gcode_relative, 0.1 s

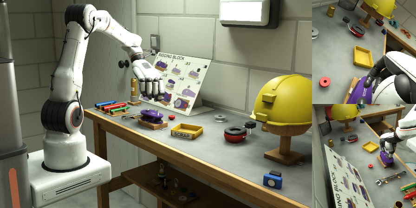R 562 98 104, 2 0 -100, -12 -99 0, 13, tips 25 42 154, 25 91 156, 9 62 106, -14 57 94, -30 56 84. Base. Camera -511 -1127 533, 64 72 -26, 74 -67 -1

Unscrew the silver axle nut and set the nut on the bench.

G91 G1 X-3.2 Y1.6 Z0.5 A-0.1 B0.0 C-8.1 S13.0
